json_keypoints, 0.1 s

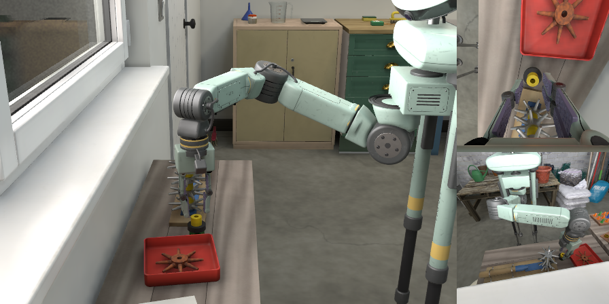R 707 256 80, 0 0 -100, 95 32 0, 36. Base. Camera 521 1411 644, 9 -93 -35, -100 -9 0
{"arm": {"points": [707.2, 256.0, 199.7, 680.3, 246.9, 79.7, 733.8, 264.7, 79.6]}, "base": [0.0, 0.0, 0.000]}

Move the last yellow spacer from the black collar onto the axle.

{"arm": {"points": [707.2, 256.0, 197.1, 680.3, 246.9, 77.2, 733.8, 264.7, 77.1]}}
